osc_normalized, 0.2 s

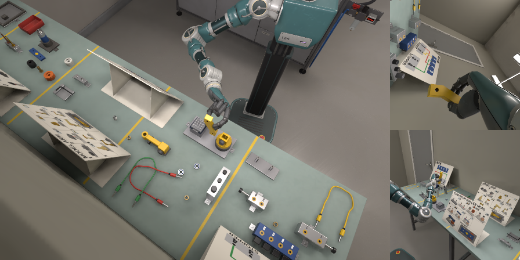R 625 -203 302, 98 -16 -15, 20 91 35, 19, tips 15 30 124, 23 63 125, 6 63 124, -10 43 56, -22 42 51. Base. Camera 1037 -130 1076, -43 -14 -89, -33 94 0

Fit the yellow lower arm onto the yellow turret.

[-0.157, 0.099, -0.226, 0.029, -0.097, -0.059, 0.92, 0.000, 0.000, 0.000, 0.000, 0.000, 0.000, 0.000, 0.000, 0.000, 0.000, 0.000, 0.000, 0.000, 0.000, 0.000, 0.000, 0.000, 0.000]
